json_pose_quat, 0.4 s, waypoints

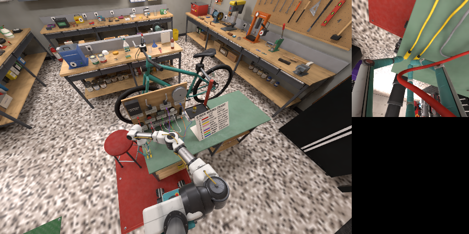R 458 123 45, -47 -10 -88, 3 -99 10, 16, tips 0 -29 199, 6 3 200, -6 3 199. Base. Camera 13 -23 1164, 57 -17 -80, -30 -95 0
{"arm": {"position": [0.458, 0.123, 0.045], "rotation": [0.052, 0.969, 0.005, -0.242], "gripper": 0.016, "thumb": [0.000, -0.029, 0.199], "index": [0.006, 0.003, 0.200], "middle": [-0.006, 0.003, 0.199]}, "base": [0.000, 0.000, 0.000]}

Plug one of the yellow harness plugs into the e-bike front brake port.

{"arm": {"position": [0.457, 0.123, 0.013], "rotation": [0.053, 0.969, -0.004, -0.241], "thumb": [0.000, -0.029, 0.198], "index": [0.006, 0.004, 0.199]}}
